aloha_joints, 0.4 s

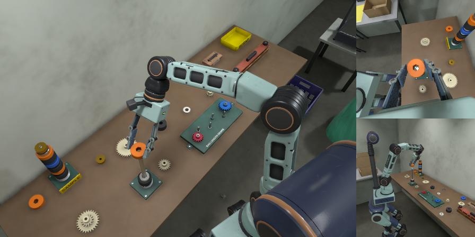R joints 27 17 51 91 21 79 -95, 408 255 302, -23 50 -83, 91 42 0, 54. Torso joints 262. Base. Camera -35 397 1071, 49 -33 -80, -55 -84 1
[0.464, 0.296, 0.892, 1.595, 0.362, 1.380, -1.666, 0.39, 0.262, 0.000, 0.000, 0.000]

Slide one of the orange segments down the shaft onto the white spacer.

[0.447, 0.318, 0.887, 1.621, 0.340, 1.343, -1.674, 0.32, 0.262, 0.000, 0.000, 0.000]
